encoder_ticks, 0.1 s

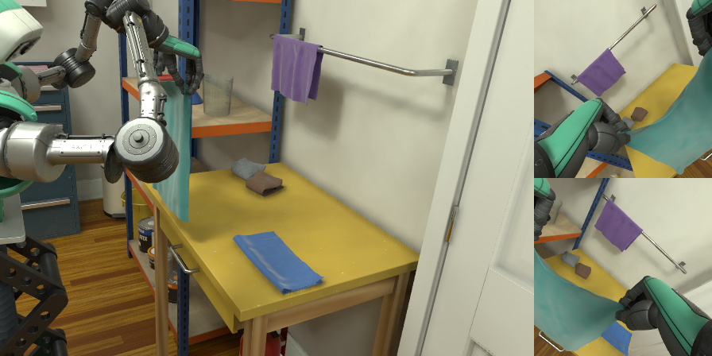R joints 95 39 -44 117 66 -110 54, 442 -109 1273, 17 2 -99, 98 14 17, 0, tips 15 42 125, 21 53 126, 3 49 127, -13 47 122, -27 49 109. L joints 97 41 -46 118 67 -108 54, 441 117 1270, 18 -2 -98, -97 14 -18, 0, tips 14 -41 125, 20 -52 126, 4 -49 126, -13 -47 122, -28 -49 110. Torso joints 283. Base. Camera 61 -1171 1515, 47 80 -38, 88 -48 7
3133,2487,1547,3378,2798,799,2657,0,15,42,125,21,53,126,3,49,127,-13,47,122,-27,49,109,3146,2517,1525,3393,2814,824,2662,0,14,-41,125,20,-52,126,4,-49,126,-13,-47,122,-28,-49,110,283,0,0,2048

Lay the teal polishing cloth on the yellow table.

3129,2491,1548,3375,2799,803,2653,0,17,61,117,20,41,121,4,41,123,-13,47,122,-27,49,109,3147,2512,1521,3388,2811,824,2661,0,17,-61,117,20,-40,122,5,-42,122,-13,-47,122,-27,-49,110,283,-11,14,2048
